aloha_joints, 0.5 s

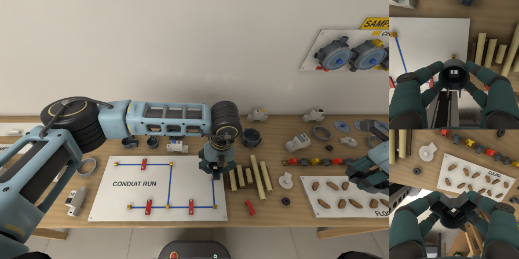R joints 89 110 -85 134 85 -95 95, 297 -440 1071, 1 -15 -99, 31 -94 14, 40, tips 19 -28 130, 19 28 131, -19 30 131, -19 -31 131. L joints 79 6 -92 96 -101 87 1, 368 -70 976, -1 0 -100, 1 -100 0, 32, tips 19 24 130, 19 -24 131, -19 -24 131, -19 24 131. Torso joints 783. Base. Head 0 52. Camera 128 -2 1476, 61 0 -79, 0 -100 0
[1.373, 0.101, -1.613, 1.667, -1.770, 1.525, 0.010, 0.29, 0.019, 0.024, 0.130, 0.019, -0.024, 0.131, -0.019, -0.024, 0.131, -0.019, 0.024, 0.131, 1.545, 1.918, -1.480, 2.336, 1.485, -1.664, 1.663, 0.36, 0.019, -0.028, 0.130, 0.019, 0.028, 0.131, -0.019, 0.030, 0.131, -0.019, -0.031, 0.131, 0.783, 0.000, 0.000, 0.000, -0.001, 0.909]

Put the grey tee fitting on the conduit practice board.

[1.320, 0.094, -1.673, 1.634, -1.831, 1.461, 0.002, 0.15, 0.018, 0.014, 0.127, 0.020, -0.007, 0.125, -0.018, -0.007, 0.126, -0.018, 0.007, 0.126, 1.545, 1.917, -1.480, 2.336, 1.485, -1.665, 1.664, 0.23, 0.019, -0.015, 0.127, 0.019, 0.006, 0.124, -0.019, 0.006, 0.124, -0.019, -0.006, 0.124, 0.783, 0.000, 0.000, -0.001, -0.001, 0.908]
